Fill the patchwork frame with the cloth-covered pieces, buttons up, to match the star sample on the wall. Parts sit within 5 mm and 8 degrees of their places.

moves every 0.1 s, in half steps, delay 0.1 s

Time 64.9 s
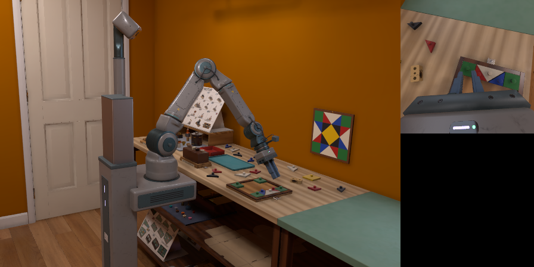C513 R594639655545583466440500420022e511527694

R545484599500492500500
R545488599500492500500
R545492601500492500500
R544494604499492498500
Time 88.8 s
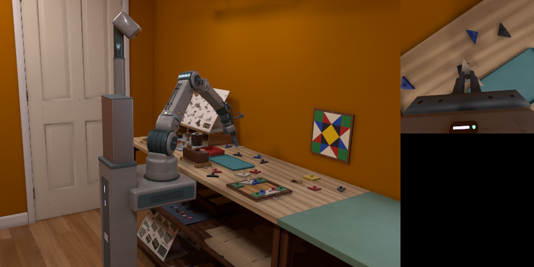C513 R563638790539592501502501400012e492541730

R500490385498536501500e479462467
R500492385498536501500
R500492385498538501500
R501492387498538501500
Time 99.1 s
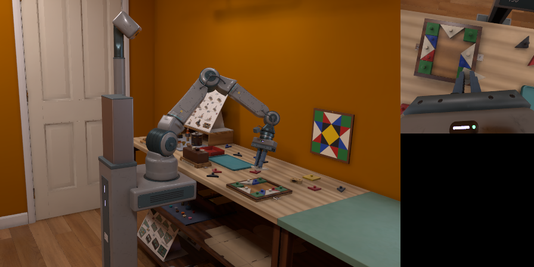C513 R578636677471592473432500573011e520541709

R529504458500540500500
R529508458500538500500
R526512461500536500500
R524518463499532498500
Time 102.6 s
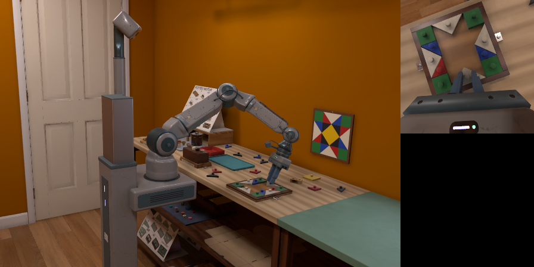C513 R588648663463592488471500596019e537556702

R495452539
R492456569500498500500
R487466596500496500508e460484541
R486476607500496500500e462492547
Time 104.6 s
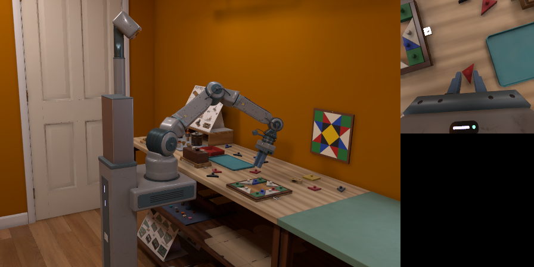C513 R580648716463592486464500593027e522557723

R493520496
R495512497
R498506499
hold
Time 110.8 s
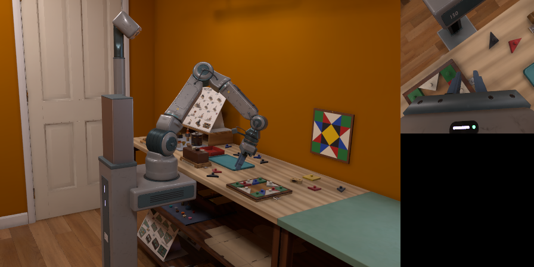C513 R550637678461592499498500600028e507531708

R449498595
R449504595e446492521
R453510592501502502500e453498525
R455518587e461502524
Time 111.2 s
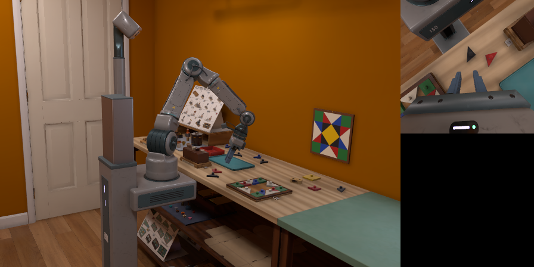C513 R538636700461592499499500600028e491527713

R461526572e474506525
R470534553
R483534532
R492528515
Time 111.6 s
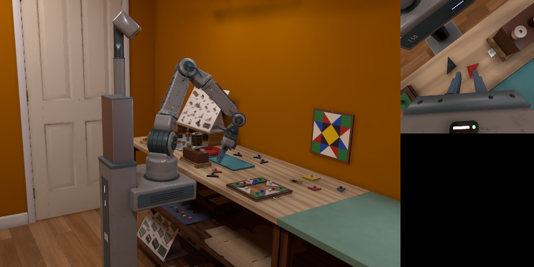C513 R530642714461592500500500600028e488530718

R497516505
hold
hold
hold
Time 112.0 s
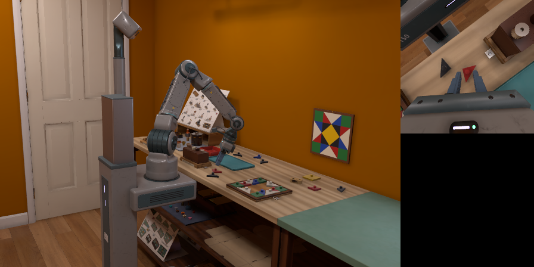C513 R530645716461592500500500600028e489531719

R498512499
R493522498500502500500
R489528499
R489526499
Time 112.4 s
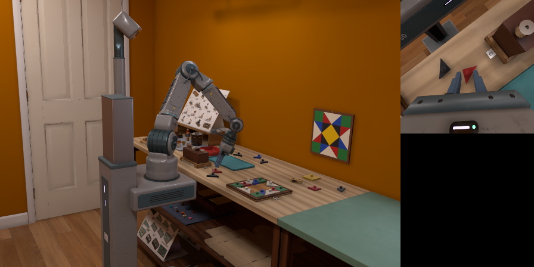C513 R529649715461592500501500600028e490532721

R492520500
R496512501
R498506499
hold
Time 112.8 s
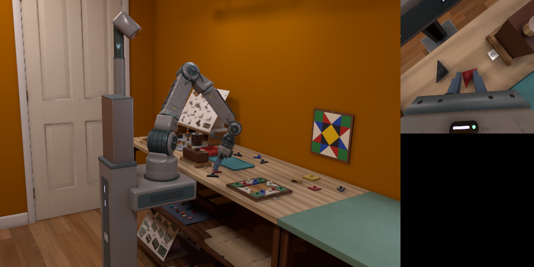C513 R527652715461592500501500600028e491533722

hold
R500500500500500500472
hold
hold
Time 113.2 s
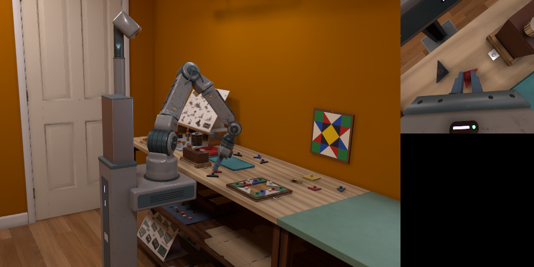C513 R527652715461592500501500600012e491533722

hold
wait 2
R500488500
R500476500
R508462493500504500500
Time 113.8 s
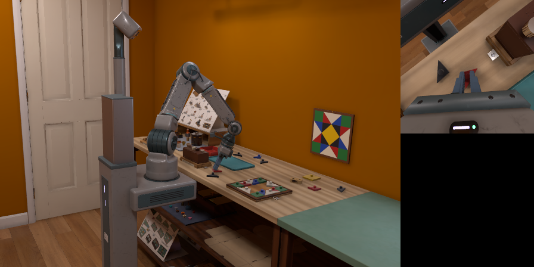C513 R527650715461592500501500600011e490532720

R518454484500512500500e489482478
R533456471500522500500
R545462461500532500500
R553470455500536500500
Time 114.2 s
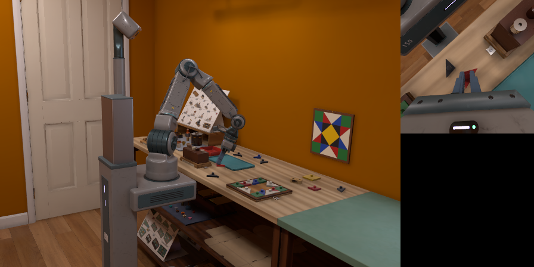C513 R532641711461592505512500599011e489529717

R556474451500538500500
R558480451500538500500
R560486448500540500500e546514492
R560490448500540500500
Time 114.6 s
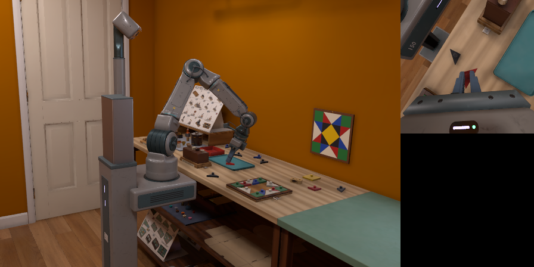C513 R546636699465592517543500590011e499530712

R560490448500538500500
R560494448500538500500
R561496448500538500500
R561500448500538500500e552526486
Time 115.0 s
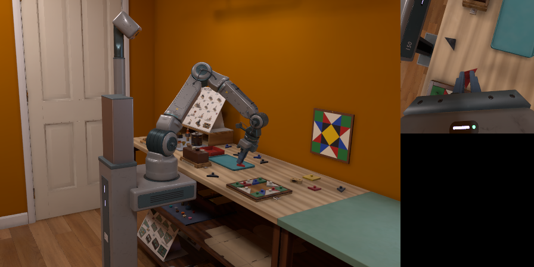C513 R559634688470592527567500575011e510534708

R561502446498538499500e552528486
R561506448499540498500e553528482
R561510448500538500500
R560516448500536500500
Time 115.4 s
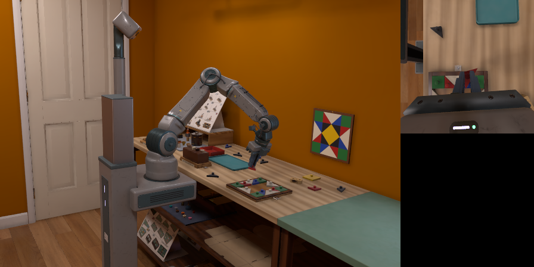C513 R572636677479592533585500553011e522540705

R555524454499534498500
R540534465499524498500
R525542478500512500500
R512536490
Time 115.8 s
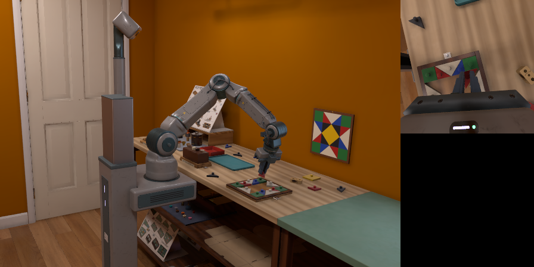C513 R580641669485592536593500537011e530545701

R503524497
R498512501499500498500
hold
R500502500
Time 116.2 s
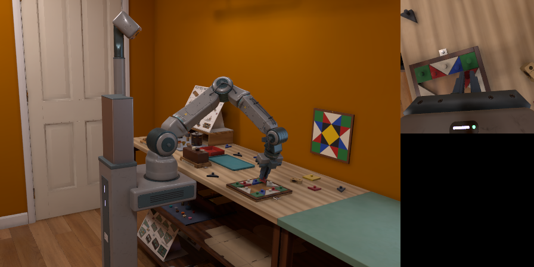C513 R581646669486592536593500537011e533548700

hold
hold
hold
R500502500
R502506499e506510505
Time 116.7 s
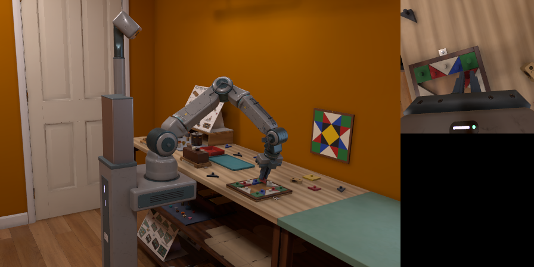C513 R581646669486592536593500537011e533549700

R501510498
R500512500
R501510502
R504506505
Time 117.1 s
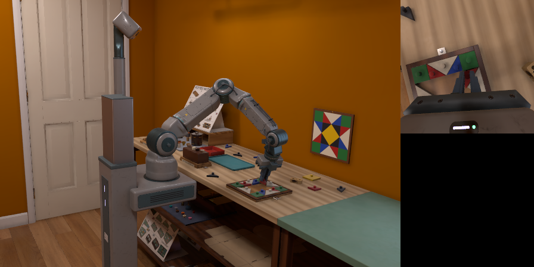C513 R581648668486592536593500537011e534550700

R504504505
R504504505
R503504503
R501506502
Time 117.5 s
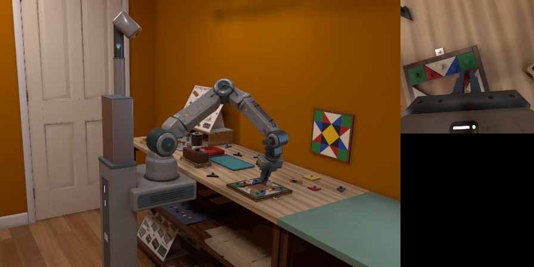C513 R582649670486592536593500537011e535551701

R500504500
hold
hold
R500500500500500500510
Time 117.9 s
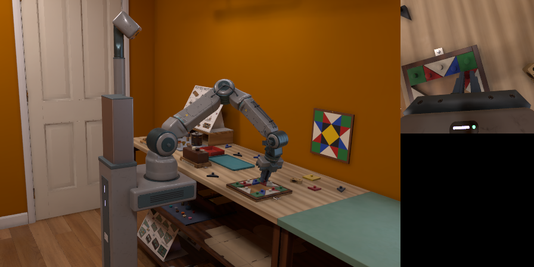C513 R582650670486592536593500537011e535551701

R500500500500500500508
hold
hold
R500494500
R500484500
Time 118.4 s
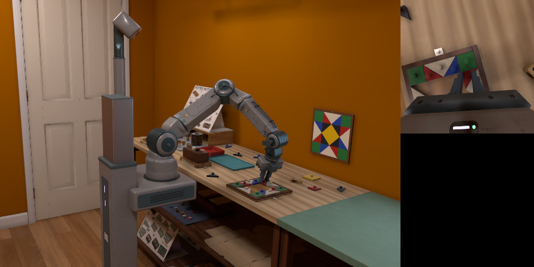C513 R582650670486592536593500537019e535551701

R500472506
R501462518500502500500
R505460544502504501500
R509464577502506501500e466484533
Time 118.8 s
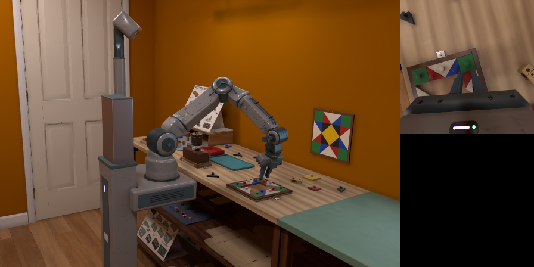C513 R582643672486592537593500536019e531547702

R509472598504510501508e463488543
R510478610505512503500
R511482612507514502500
R511488612507514502500
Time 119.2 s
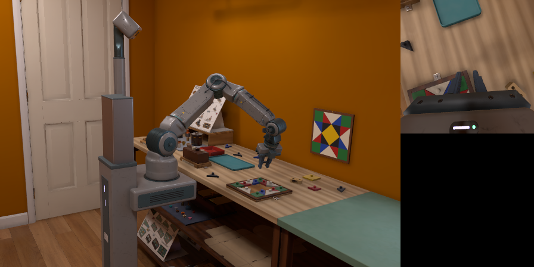C513 R584638690488591540595500530027e525545709

R511492612506514500500e469502537
R512492614506514500500e472506538
R512494614506514500500e476508537
R512496614506512500500e479510534
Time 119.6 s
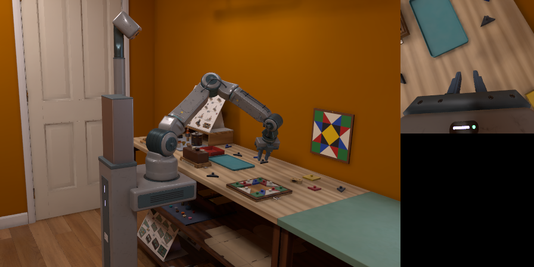C513 R587636717491589546598500519027e517546718

R514500613506512500500e480514531
R514500613506514500500e482516531
R511502612506514500500e485518532
R511504612506514500500e487522531
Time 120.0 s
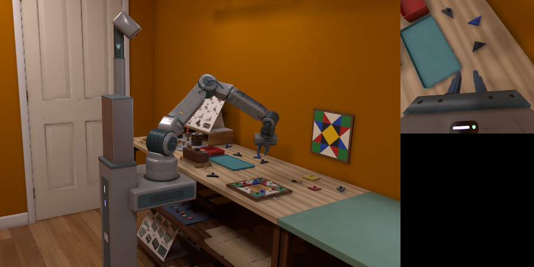C513 R590635738495587549599500510027e514548723

R512506614506514500500e488526531
R513508611506514500500e491530532
R512512609508512500500e493532531
R511518605506512498500
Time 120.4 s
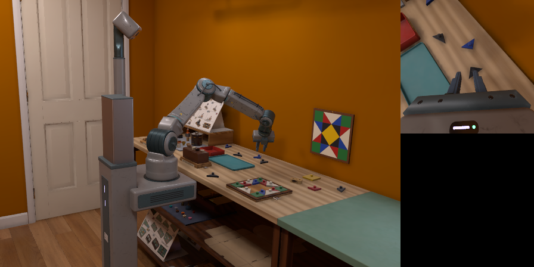C513 R593637765500584554600501499027e511555732

R512524593506510498500
R508526575504508499500
R508528546
R503524522
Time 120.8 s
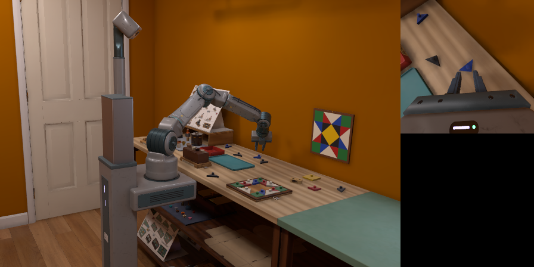C513 R595642784504583556600500493027e512563737

R502516506
R501508498
hold
hold
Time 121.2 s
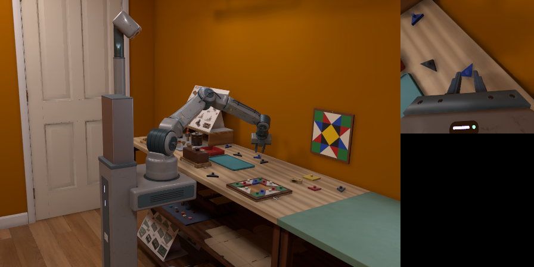C513 R595645785504583556600500493027e512564737

hold
R502508506
R502518512
R500524515
R500524515e503522510
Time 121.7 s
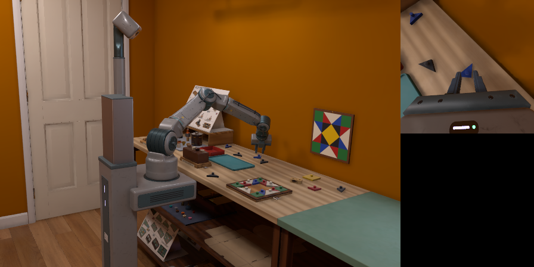C513 R595648787504583556600500493027e513566738

R501518510e500520508
R500512508
hold
hold
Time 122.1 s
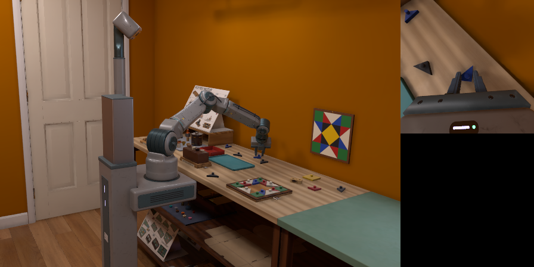C513 R595651789504583556600500493027e513569739

R500500500500500500472
hold
hold
hold
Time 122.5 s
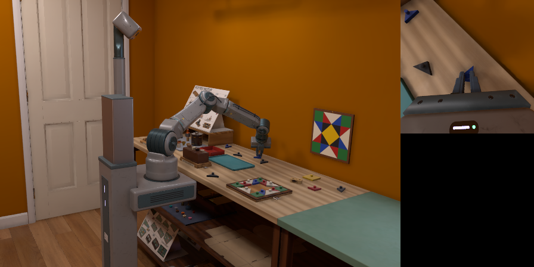C513 R595651789504583556600500493011e513569739

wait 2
R500490500
R501478498
R500466485500502500500
R499460469
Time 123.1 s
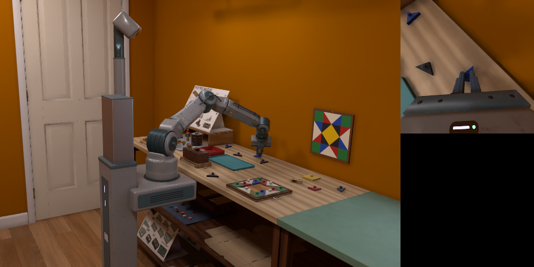C513 R595647788504583556600500492011e512567738

R498458440500508500500
R497464415500512500500e482448481
R497470401500516500500e481448479
R497476394500518500500e484450474
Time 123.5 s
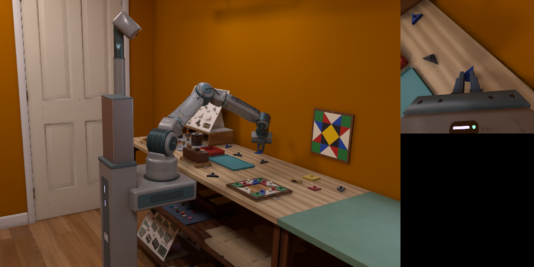C513 R595639771509582556599500484011e509556734

R496480392500518500500e487452471
R496484390498520501500e491458471
R498488390498520501500e495462470
R497490388500520500500e499468469
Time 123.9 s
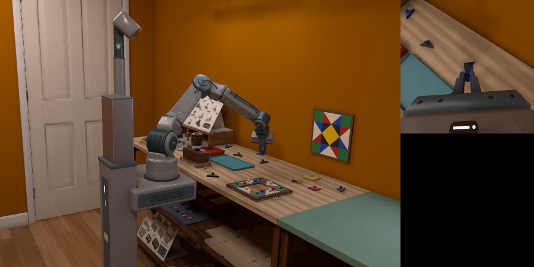C513 R594636748517582554595500470011e506546727

R497490388500518500500e503472470
R497492388499518502500e507474469
R498494390498520501500e509478468
R497496388500520500500e511482467
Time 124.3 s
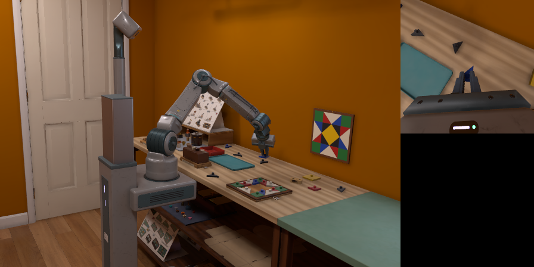C513 R593634727523582551591500459011e507542722

R497496388500518500500e515484468
R497498388500518500500e521486466
R497500388498520501500e523490466
R497502388498520501500e526494467
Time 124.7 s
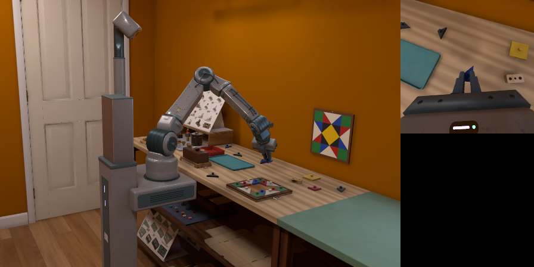C513 R592634700532582547583500444011e511537713

R497504388500520500500e531498465
R498506390500520500500e535502462
R495510389500520500500e538506461
R495512389500518500500e542510460
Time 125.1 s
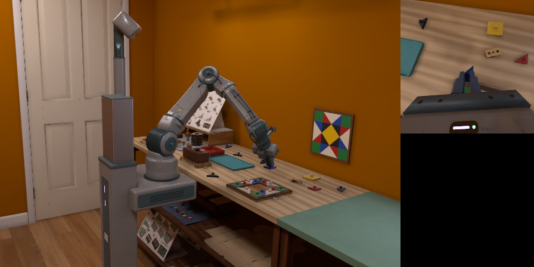C513 R591635677538582542574500433011e519538705

R496518397498516501500e544516459
R497524409498512501500e545520461
R497532436500508500500e543524468
R498538461e537526478
